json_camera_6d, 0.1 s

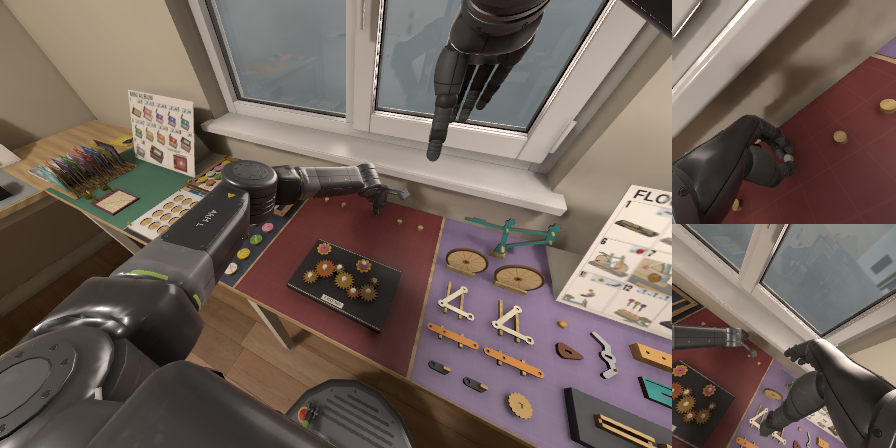R 141 -128 304, 3 67 74, 40 -69 61, 96, tips 15 -12 123, 21 106 124, 4 106 125, -13 107 122, -28 104 102. L 147 -50 797, 3 67 74, -46 67 -59, 7, tips 15 -36 124, 24 -57 126, 6 -58 125, -10 -40 63, -22 -39 57. Camera 575, -3 -67 -74
{"right": {"position": [0.141, -0.128, 0.304], "rotation": [-0.916, -0.275, 0.291, 0.399, -0.685, 0.609], "gripper": 0.096, "thumb": [0.015, -0.012, 0.123], "index": [0.021, 0.106, 0.124], "middle": [0.004, 0.106, 0.125], "ring": [-0.013, 0.107, 0.122], "little": [-0.028, 0.104, 0.102]}, "left": {"position": [0.147, -0.050, 0.797], "rotation": [0.887, 0.325, -0.326, -0.460, 0.666, -0.587], "gripper": 0.007, "thumb": [0.015, -0.036, 0.124], "index": [0.024, -0.057, 0.126], "middle": [0.006, -0.058, 0.125], "ring": [-0.010, -0.040, 0.063], "little": [-0.022, -0.039, 0.057]}}

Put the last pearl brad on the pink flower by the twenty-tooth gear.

{"right": {"position": [0.141, -0.128, 0.304], "rotation": [-0.916, -0.275, 0.292, 0.399, -0.685, 0.610], "gripper": 0.096, "thumb": [0.015, -0.012, 0.123], "index": [0.021, 0.106, 0.124], "middle": [0.004, 0.106, 0.125], "ring": [-0.013, 0.107, 0.122], "little": [-0.028, 0.104, 0.102]}, "left": {"position": [0.147, -0.049, 0.798], "rotation": [0.887, 0.326, -0.326, -0.460, 0.663, -0.590], "gripper": 0.000, "thumb": [0.015, -0.041, 0.122], "index": [0.023, -0.054, 0.125], "middle": [0.006, -0.056, 0.124], "ring": [-0.010, -0.040, 0.061], "little": [-0.021, -0.040, 0.055]}}
